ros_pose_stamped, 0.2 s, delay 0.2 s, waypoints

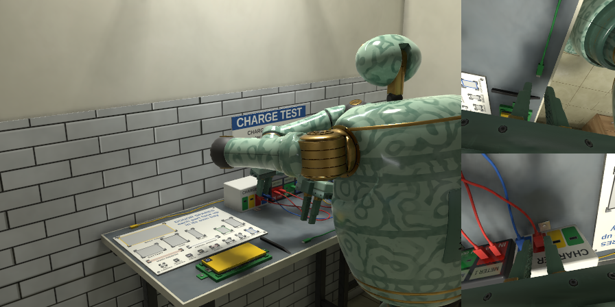R 582 76 70, 27 3 -96, -12 99 0, 20. L 299 103 75, -3 28 -96, -99 -12 -1, 22. Base. Camera -649 896 604, 84 -48 -26, -50 -87 -3
right_pose: {position: {x: 0.5817, y: 0.0760, z: 0.0699}, orientation: {x: -0.060, y: 0.989, z: 0.009, w: 0.136}}
right_gripper: {position: 0.0197}
left_pose: {position: {x: 0.2990, y: 0.1033, z: 0.0751}, orientation: {x: -0.742, y: 0.656, z: 0.104, w: 0.096}}
left_gripper: {position: 0.0218}
base: {forward: 0.0000, left: 0.0000, turn_left: 0.000}

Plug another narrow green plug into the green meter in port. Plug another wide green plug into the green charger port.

right_pose: {position: {x: 0.5433, y: 0.0220, z: 0.1189}, orientation: {x: 0.053, y: 0.988, z: -0.009, w: 0.147}}
left_pose: {position: {x: 0.2988, y: 0.1029, z: 0.0752}, orientation: {x: -0.742, y: 0.656, z: 0.104, w: 0.096}}
base: {forward: -0.0001, left: 0.0005, turn_left: 0.000}
